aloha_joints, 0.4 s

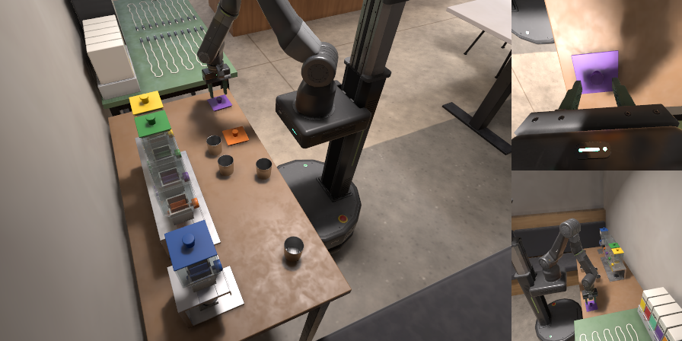R joints 37 48 102 1 30 -130, 359 -307 61, 1 0 -100, 100 4 1, 52. Torso joints 475. Base. Camera 652 853 912, -24 -61 -76, -92 39 -1
[0.649, 0.832, 1.784, 0.013, 0.515, -2.269, 0.47, 0.475, 0.000, 0.000, 0.000]

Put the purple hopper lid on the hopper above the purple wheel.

[0.645, 0.908, 1.781, 0.015, 0.442, -2.267, 0.47, 0.475, 0.000, 0.000, 0.000]
